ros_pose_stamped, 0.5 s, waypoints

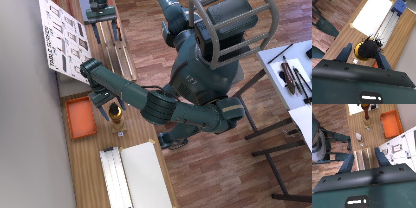R 380 -231 274, -1 61 -79, 100 0 -2, 61. L 423 61 182, -20 57 -79, 94 33 0, 68. Base. Camera 423 352 986, -20 -32 -92, -95 30 10
right_pose: {position: {x: 0.3801, y: -0.2313, z: 0.2739}, orientation: {x: -0.672, y: -0.666, z: -0.225, w: 0.235}}
right_gripper: {position: 0.0615}
left_pose: {position: {x: 0.4233, y: 0.0608, z: 0.1817}, orientation: {x: -0.547, y: -0.773, z: -0.185, w: 0.261}}
left_gripper: {position: 0.0682}
base: {forward: 0.0000, left: 0.0000, turn_left: 0.000}

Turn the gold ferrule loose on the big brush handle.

right_pose: {position: {x: 0.3803, y: -0.2313, z: 0.2740}, orientation: {x: -0.672, y: -0.666, z: -0.225, w: 0.235}}
left_pose: {position: {x: 0.4231, y: 0.0604, z: 0.1821}, orientation: {x: -0.840, y: -0.437, z: -0.288, w: 0.146}}
